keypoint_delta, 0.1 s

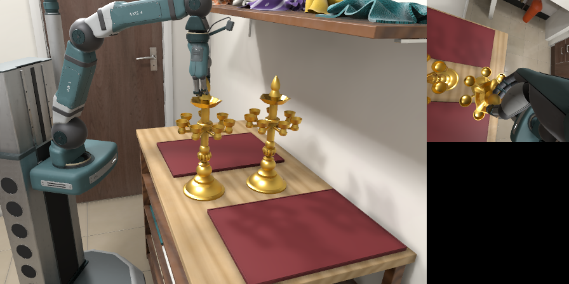R -17 255 1043, 16 80 58, -20 60 -77, 26, tips 16 25 125, 21 67 125, 4 67 125. Base. Camera 619, 1 39 92, 100 -3 0

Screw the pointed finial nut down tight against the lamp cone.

R466500519570509446554491482t501517495i500494498m500496499 B500500500
